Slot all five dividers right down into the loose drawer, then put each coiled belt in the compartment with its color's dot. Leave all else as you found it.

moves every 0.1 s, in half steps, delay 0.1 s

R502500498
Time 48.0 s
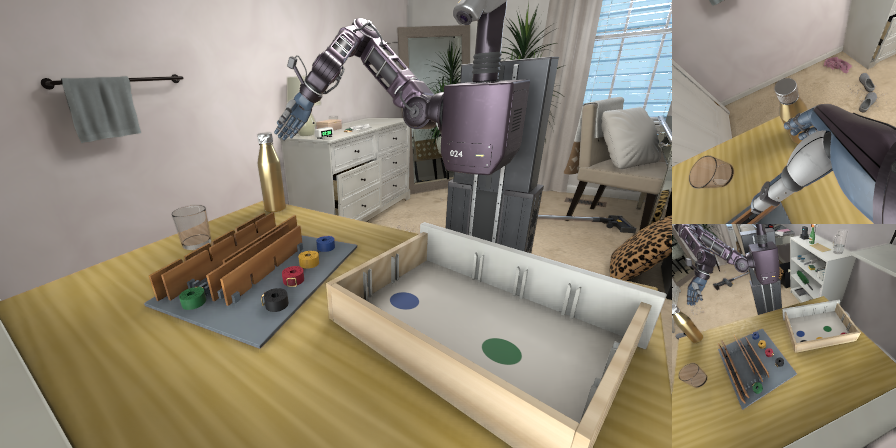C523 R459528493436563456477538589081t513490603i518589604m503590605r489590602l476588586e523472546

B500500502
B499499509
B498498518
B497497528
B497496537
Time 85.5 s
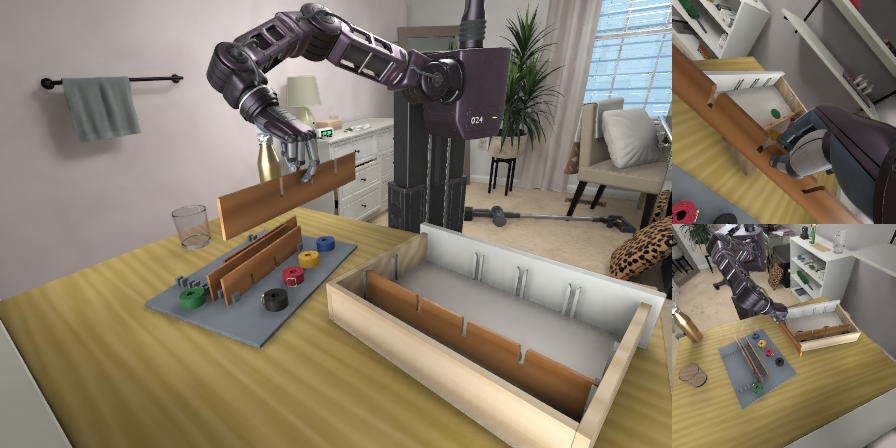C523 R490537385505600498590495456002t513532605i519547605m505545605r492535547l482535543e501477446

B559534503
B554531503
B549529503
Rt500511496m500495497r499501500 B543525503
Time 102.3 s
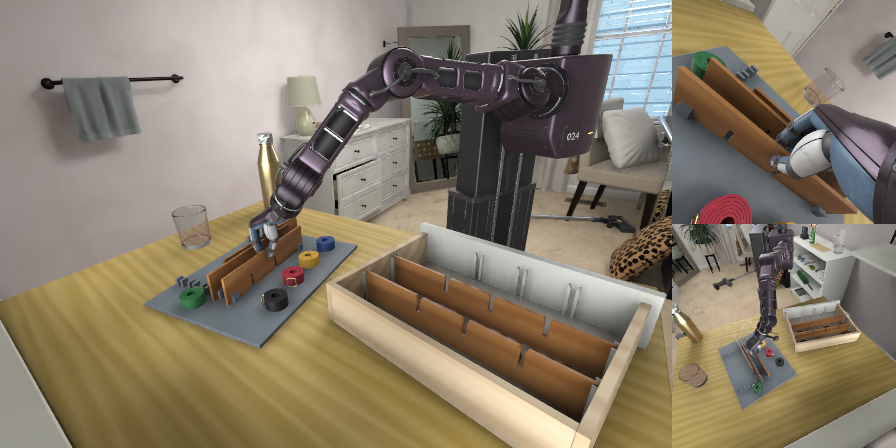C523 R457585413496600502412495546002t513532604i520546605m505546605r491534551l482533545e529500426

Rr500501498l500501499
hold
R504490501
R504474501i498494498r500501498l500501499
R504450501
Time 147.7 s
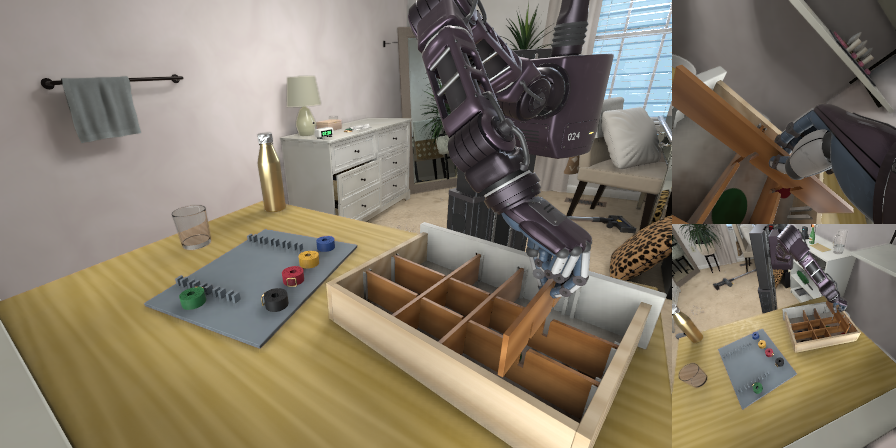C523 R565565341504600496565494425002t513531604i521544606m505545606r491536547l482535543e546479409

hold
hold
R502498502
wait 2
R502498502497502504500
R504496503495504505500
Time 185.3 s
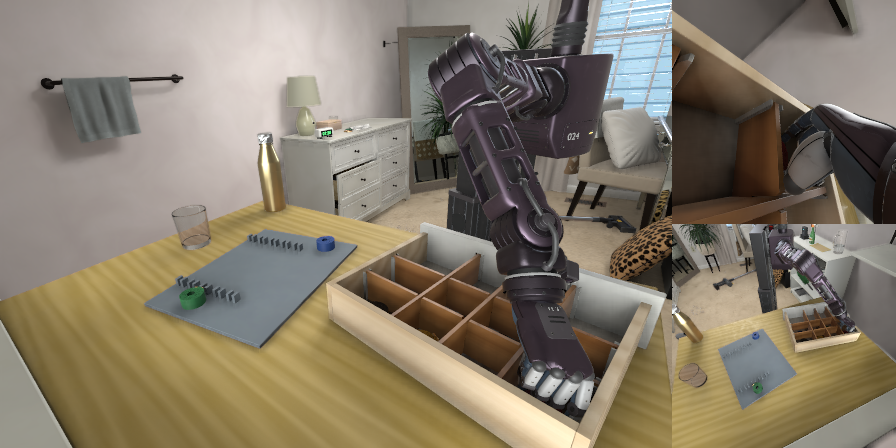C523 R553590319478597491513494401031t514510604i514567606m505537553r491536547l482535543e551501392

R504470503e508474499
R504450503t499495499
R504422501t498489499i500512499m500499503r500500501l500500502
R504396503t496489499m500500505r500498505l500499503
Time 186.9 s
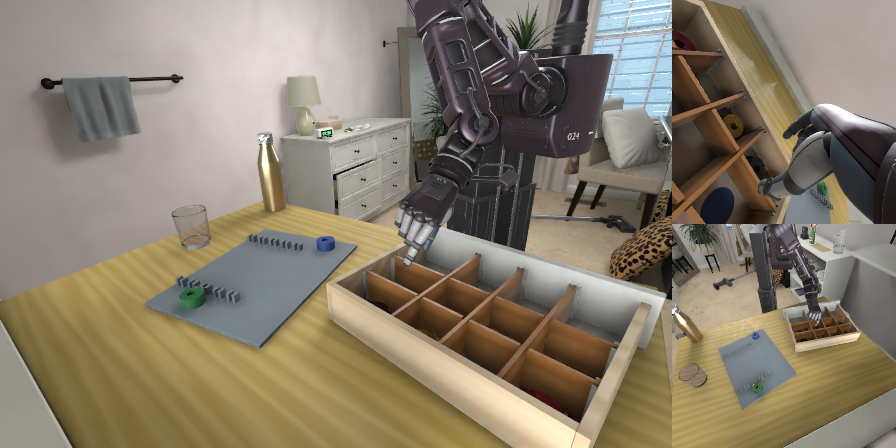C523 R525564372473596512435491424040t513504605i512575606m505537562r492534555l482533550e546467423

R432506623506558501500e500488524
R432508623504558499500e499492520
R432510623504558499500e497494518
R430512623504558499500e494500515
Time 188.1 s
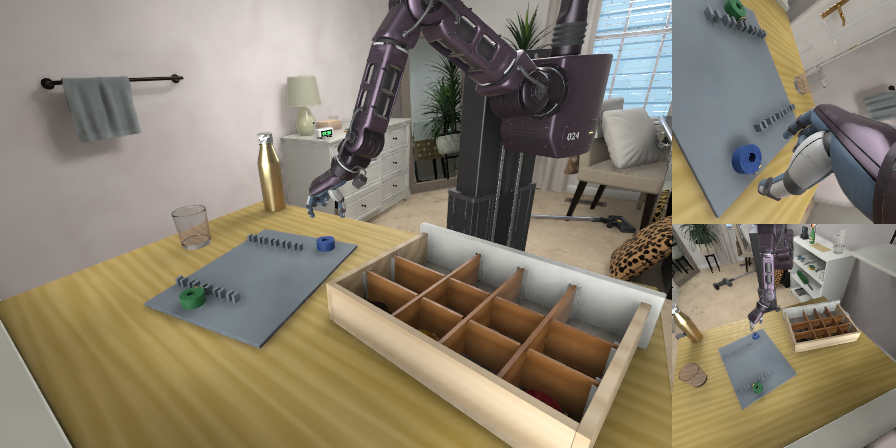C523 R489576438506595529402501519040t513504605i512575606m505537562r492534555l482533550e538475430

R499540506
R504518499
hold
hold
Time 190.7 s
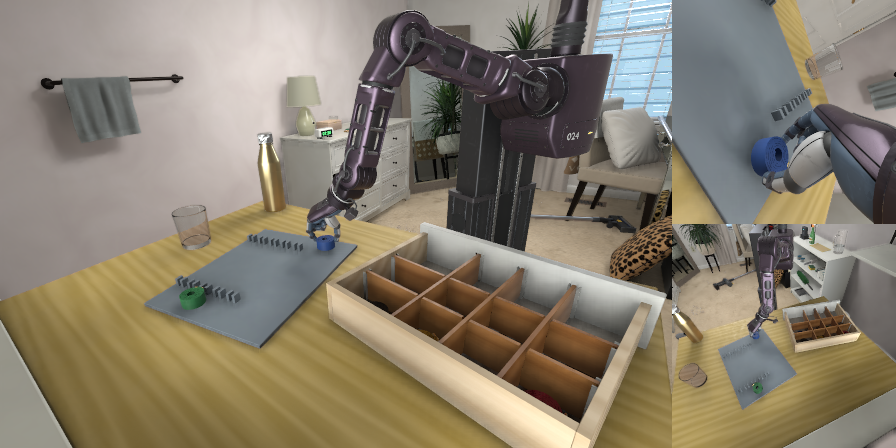C523 R488588439507595530402501522026t512512604i513564605m505537558r492534552l483533547e534482428

R510386489r500500498l500500498
R522376473498498502500
R541394444496494501500m500500498r500500498l500500498
R560430412496488501500
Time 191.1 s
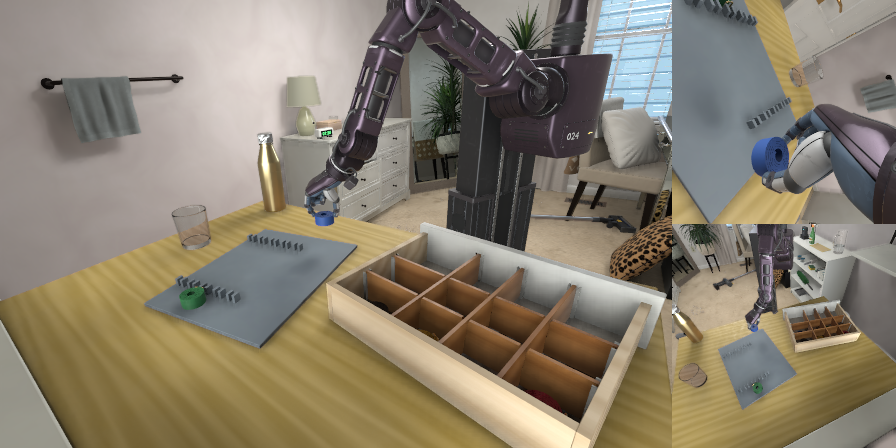C523 R490567436506595529402500521026t512512604i512564605m505537556r492534550l482534545e545465431

R574468390494486501500
R579490379490484500500m500501498r500501498l500501499
R582498377486484502500
R583500379482484501500
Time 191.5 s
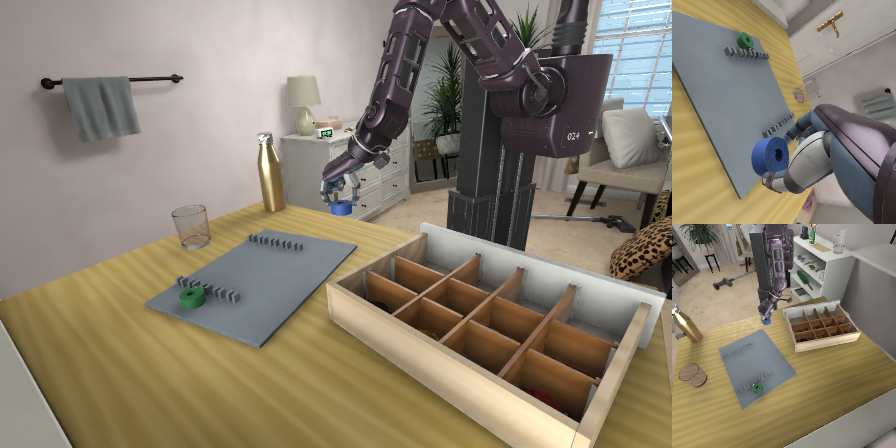C523 R503561416503597525401500511027t512512604i512564605m505537554r492534548l482534544e551460427

R583500381478484501500
R583502379472484500500
R576514388472486500500e477526488
R568530401474488500500e464544482
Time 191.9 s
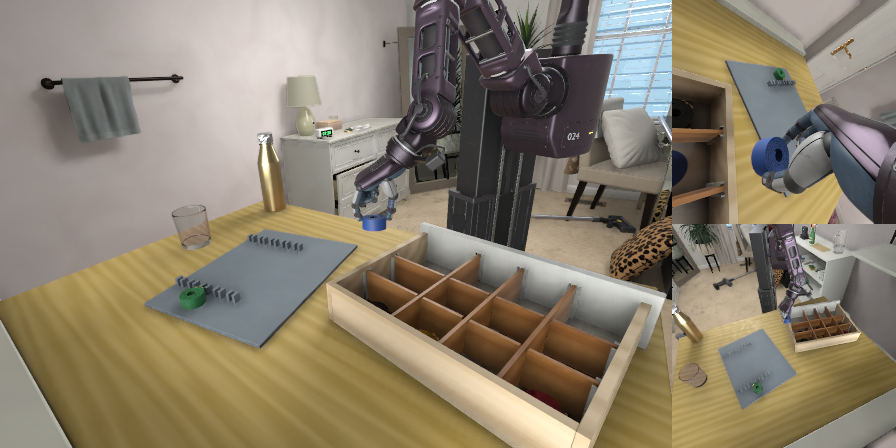C523 R518561393500599511400499501027t512512604i512564605m505538553r492534548l482534543e552461423

R549544429480490499500e463552476
R526548462488494500500
R510538487
R504520499
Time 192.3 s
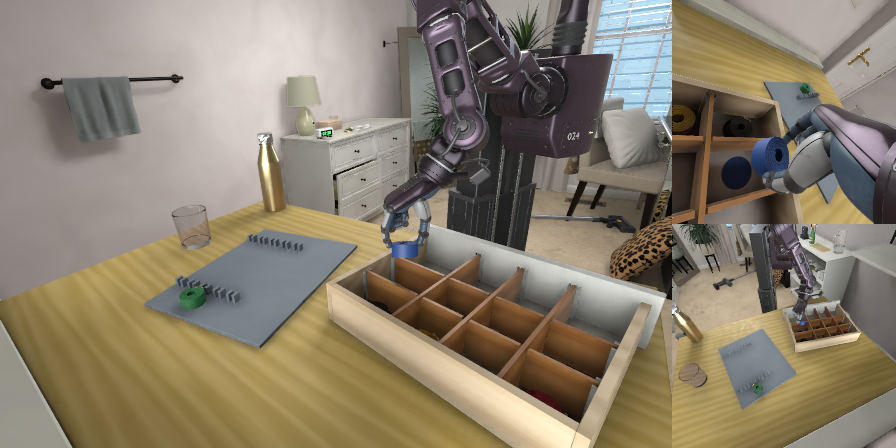C523 R526569380499600500400499496027t512512604i512564605m505538553r492534548l482534543e546470419

hold
hold
hold
R502516500
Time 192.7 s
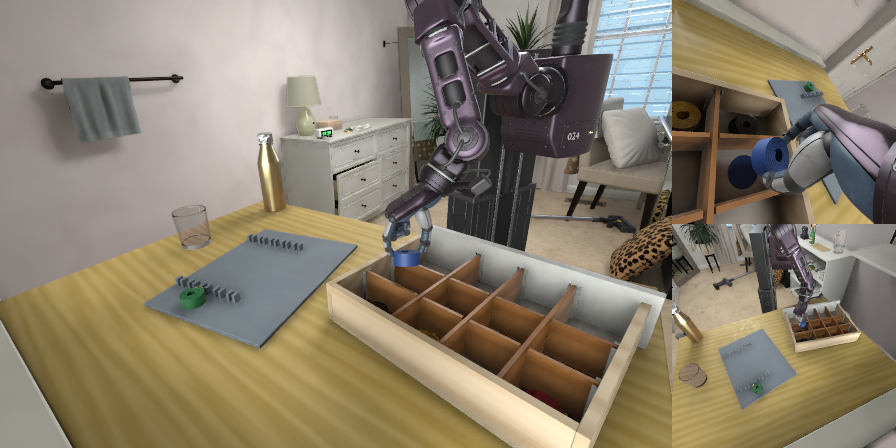C523 R526570380499600500400499496027t512512604i512564605m505538553r492534548l482534543e546470418

R502534500
R502556500
R502564500
R502566500
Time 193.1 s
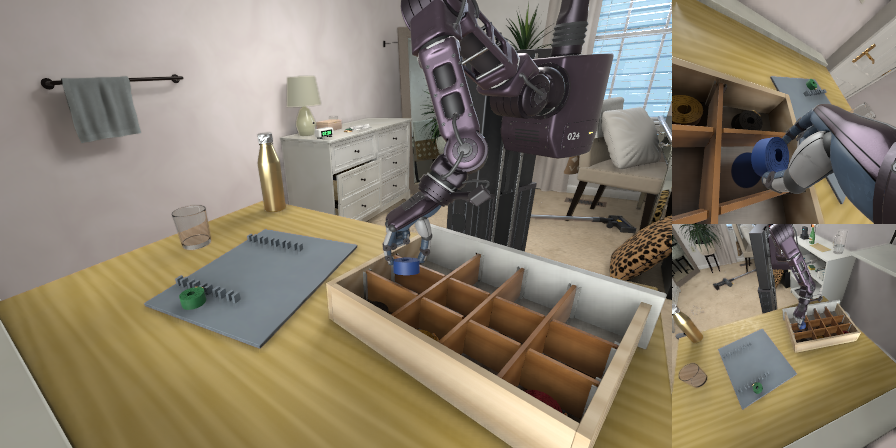C523 R526578380499600500400499495027t512512604i512564605m505538553r492534548l482534543e542478416

R502558502
R502546502
R502534500t500512499i502490499r500501500
R502520500t500504500i501496500
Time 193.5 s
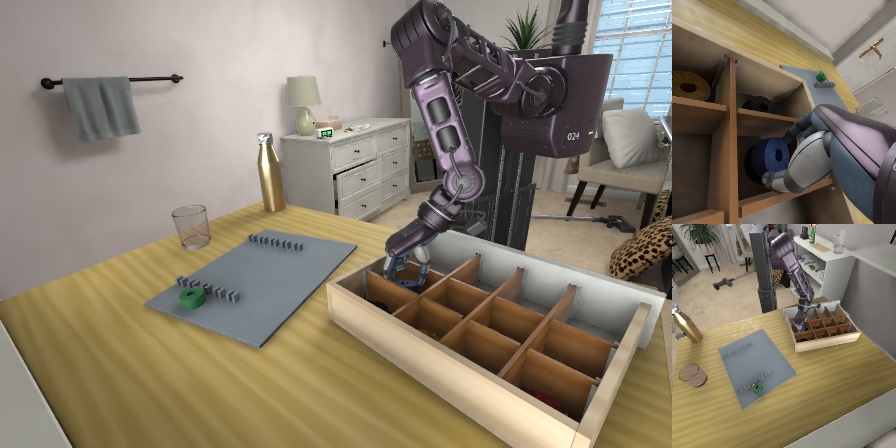C523 R526588380499600500400499496027t512512604i512564605m505538553r492534548l482534543e538487413

Rt500499500i500501500r500499500
Rt500497500i499503500r500499500
Rt500497500i499503500
hold
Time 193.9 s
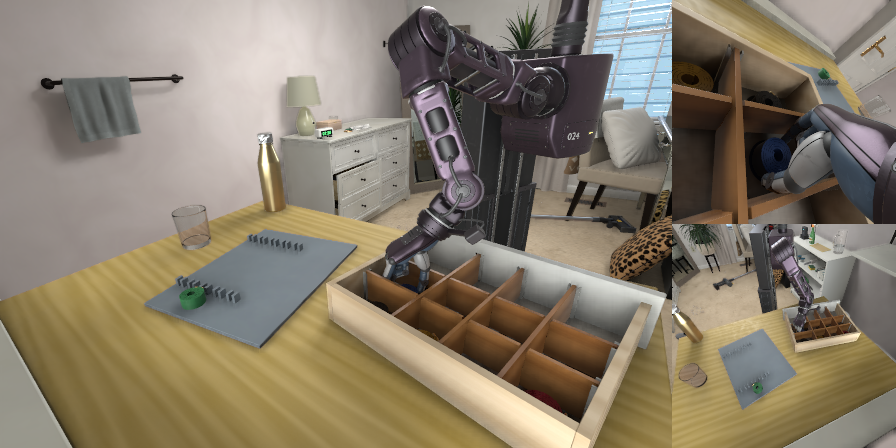C523 R526590380499600500400499496030t512510605i512567605m505538553r492534548l482534543e538488413

hold
hold
hold
R502496500
Rt500499500
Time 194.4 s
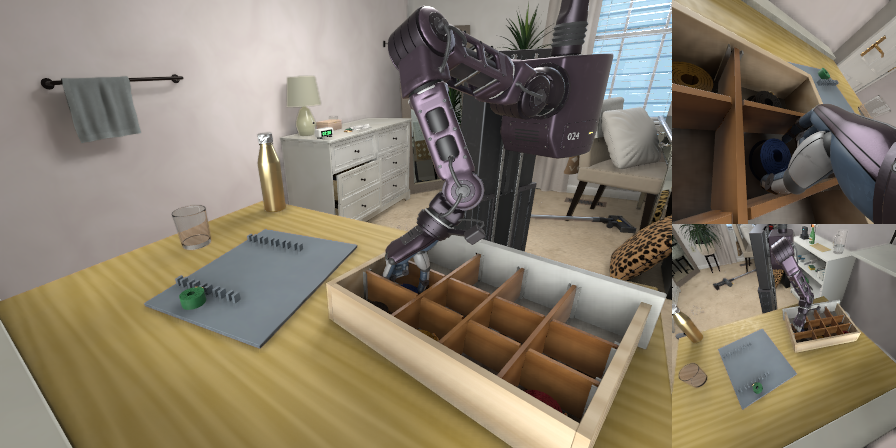C523 R526590380499600500400499496032t512509605i511568605m505538553r492534548l482534543e538488413

hold
hold
R504492501
R504480501
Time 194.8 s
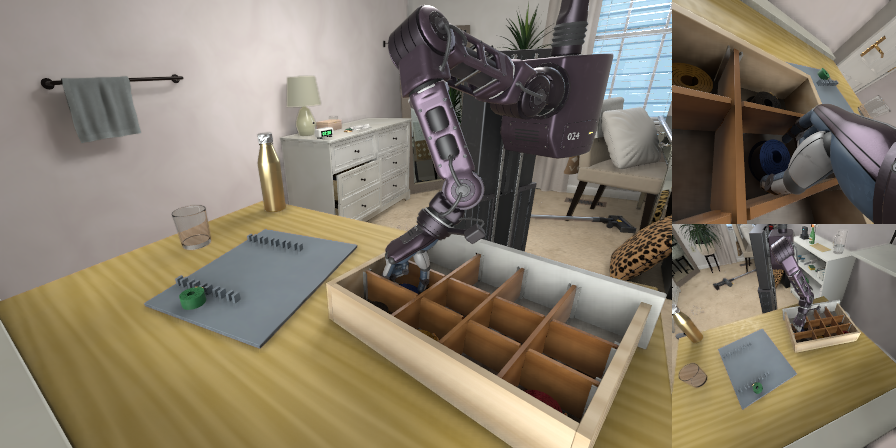C523 R526590380499600500400499496032t512508605i511568605m505538553r492534548l482534543e538488413

R504460501
R502438500e525440510
R502406500
R502380500t500501500i500501500m500499503r500500503l500500501
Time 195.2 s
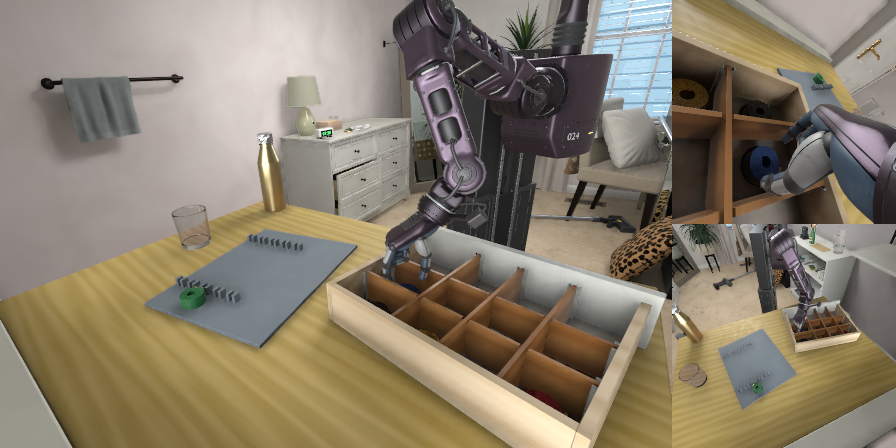C523 R526579380499600500400499495033t512508605i511568605m505538553r492534548l482534543e542477415

R502362500i501501500m500500505l501498503
R502358500m500500505r500499503l500499504e536414578
R502354500m500500505r500500504e508446604
R502358500m500499504l500500502e480480614
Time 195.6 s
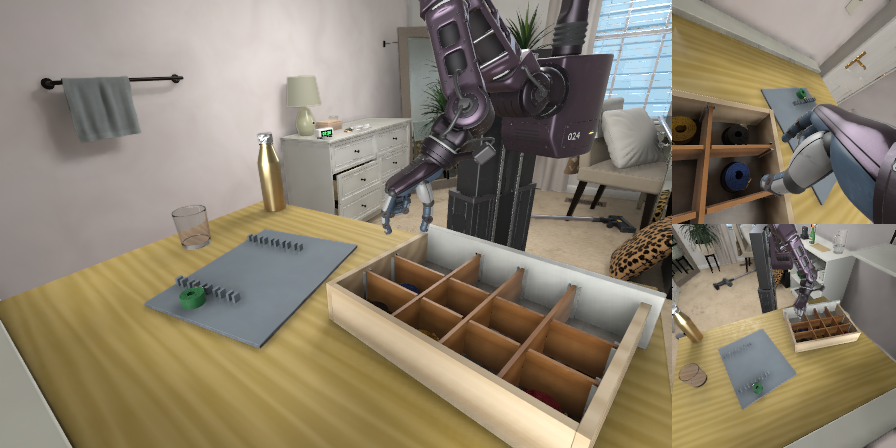C523 R526552380499600499400499495032t512509605i512569605m505537558r492533552l482533547e549461430

R500366502m500499504r500501503e483494597
R500378500r500500502l500500501e500488569
R504408501l500500501
R506434499r500500501l500500501
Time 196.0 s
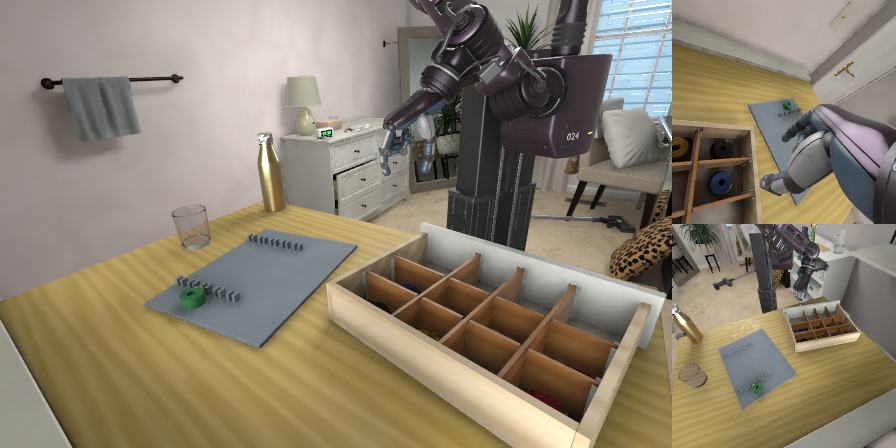C523 R526530381499600499400499495032t512509605i512569605m505536562r492534555l482533548e549458445

R504468499l501500502
R500488498
hold
hold
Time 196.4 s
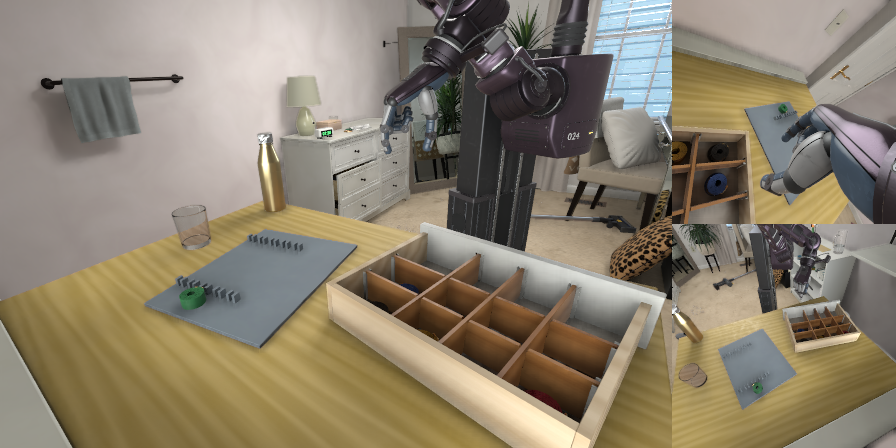C523 R526525380499600500400499495032t512509605i512569605m505536562r492534555l483533550e550457446

hold
B497499501
B490496505
B480491510
B468485515
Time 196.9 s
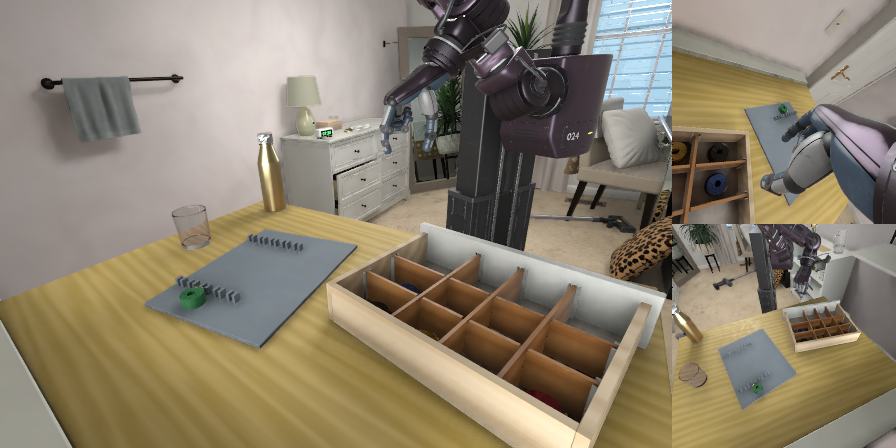C523 R526525381499600500400499495032t512509605i512569605m505536562r492534555l483533550e547457447

B458481519
B450477524
B445474527
B440472529
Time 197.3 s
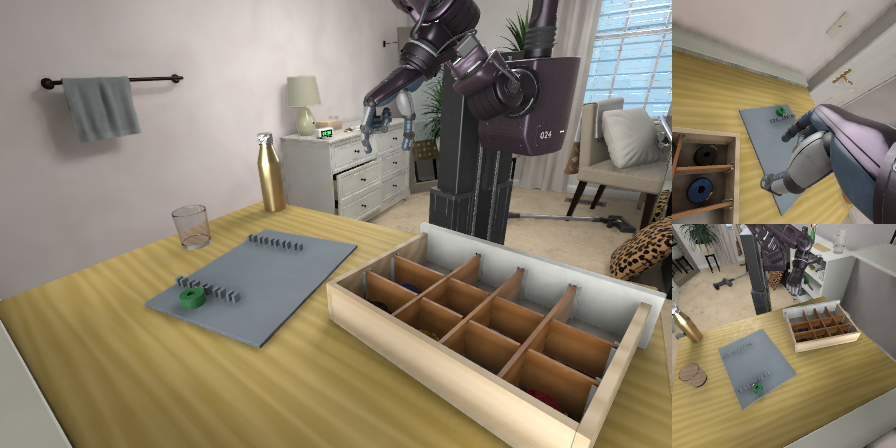C523 R516526388499600500401499489032t512509605i512569605m505536562r492534555l483533550e534457456

B437471530
B436470530
B438471530
B443473528
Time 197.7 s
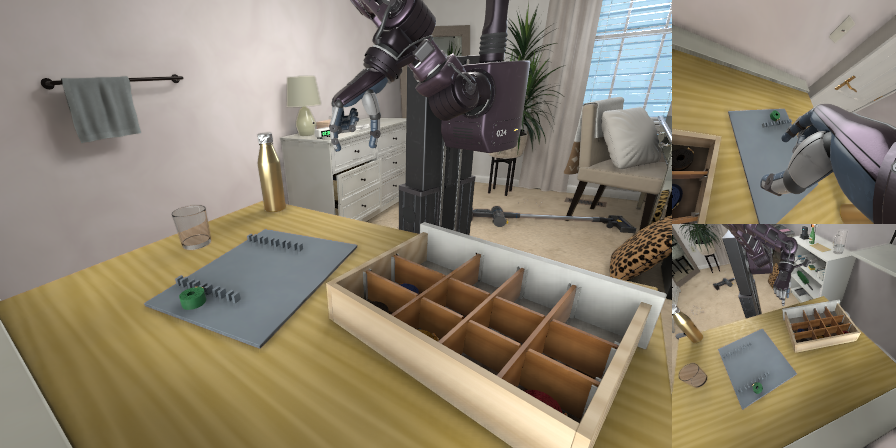C523 R503525397499600500402499480032t512509605i512569605m505536562r492534555l483533550e514457466

B448476525
B456479521
B464484517
B475489512
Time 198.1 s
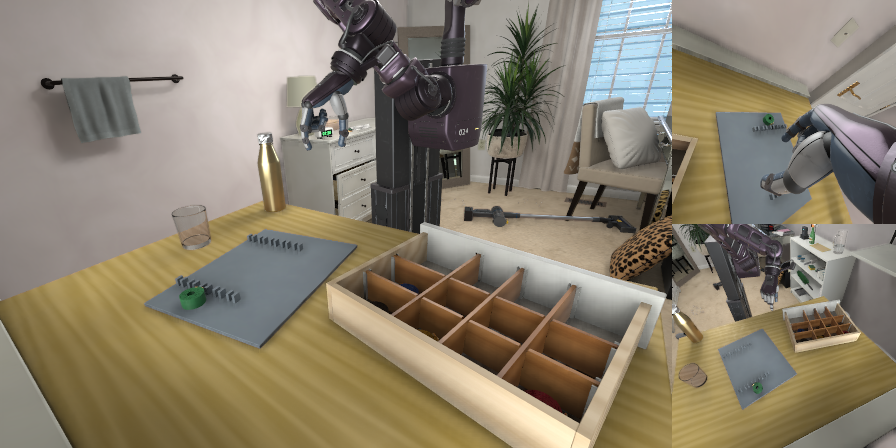C523 R492525403499600499403499474032t512509605i512569605m505536562r492534555l483533550e500457472

B486494506
hold
hold
hold
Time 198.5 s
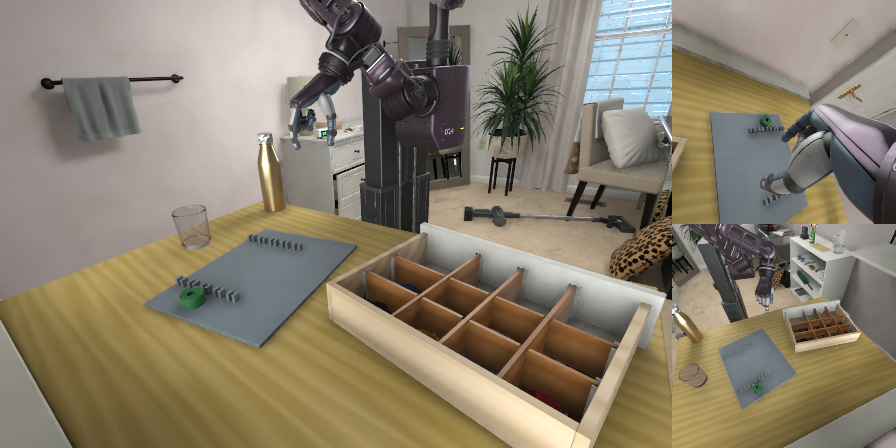C523 R489525404499600499404499472032t512509605i512569605m505536562r492534555l483533550e497457473

hold
hold
hold
hold
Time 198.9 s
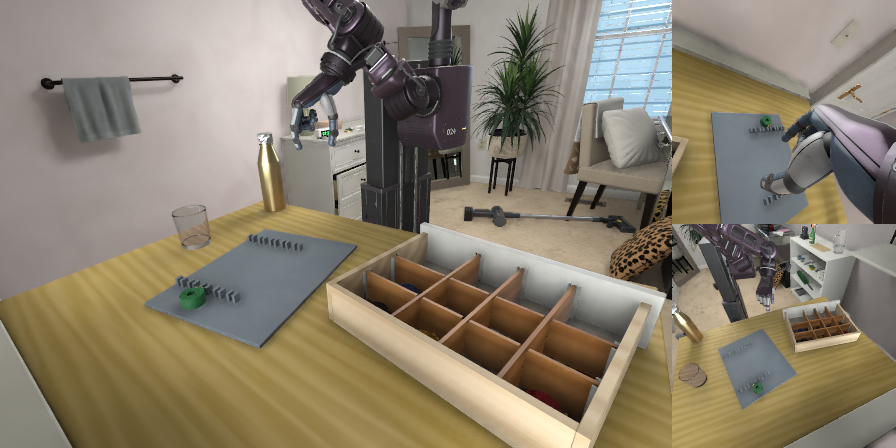C523 R489525404499600499404499472032t512509605i512569605m505536562r492534555l483533550e497457473

hold
hold
R502508500e498510498
R502524500e498526498
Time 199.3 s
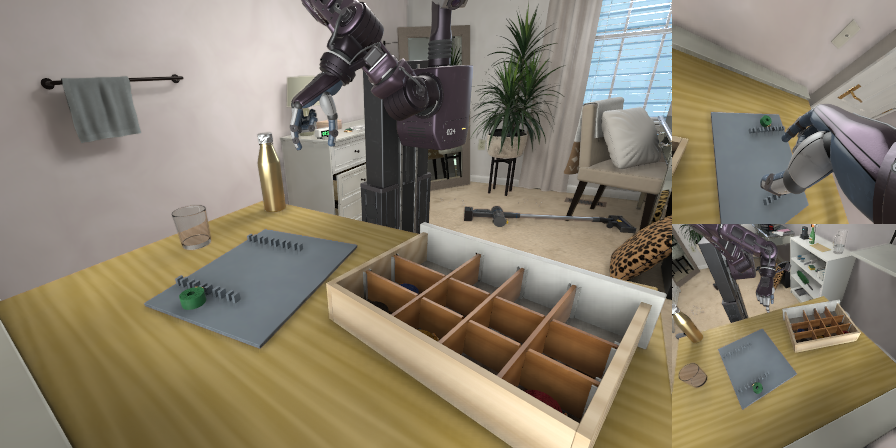C523 R489526404499600499404499472032t512509605i512569605m505536562r492534555l483533550e497457473

R502544500e498542498
R502556500e499552496
R504558501e499554496
R504556501e498554498
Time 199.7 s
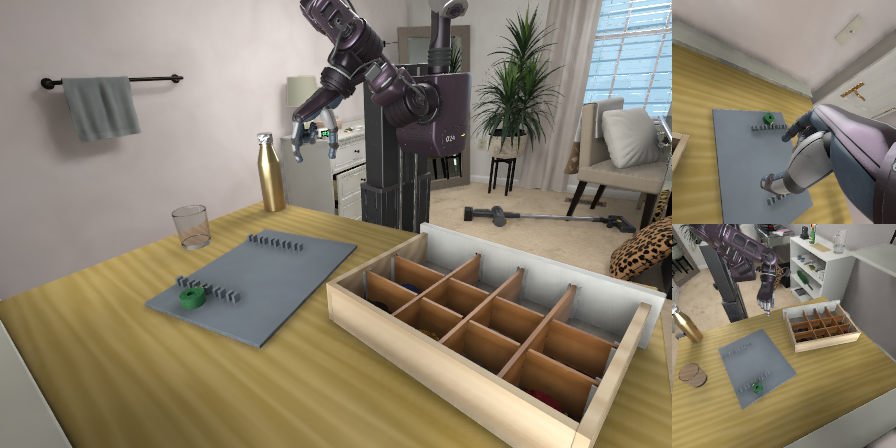C523 R489534404499600499404499472032t512509605i512569605m505536562r492534555l483533550e497466472

R504550501e498552498
R502546500e498550500
R502536500e500546502
Re501532504
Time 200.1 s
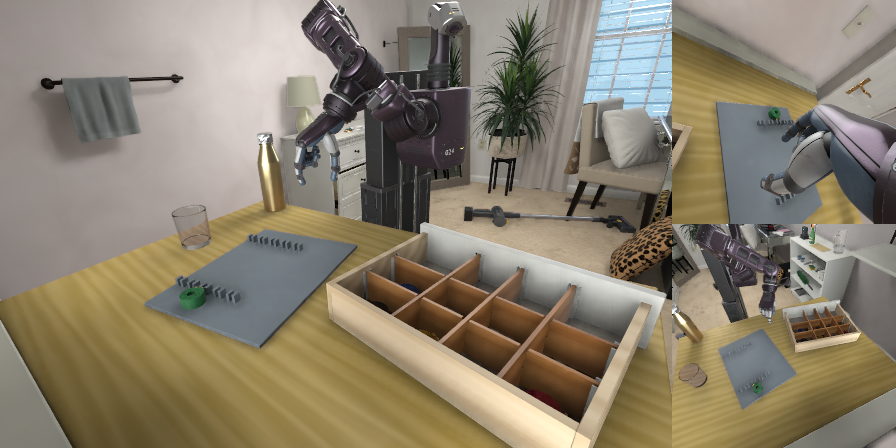C523 R489544404499600500404499472032t512509605i512569605m505536562r492534555l483533550e497475472

hold
hold
hold
R502502500
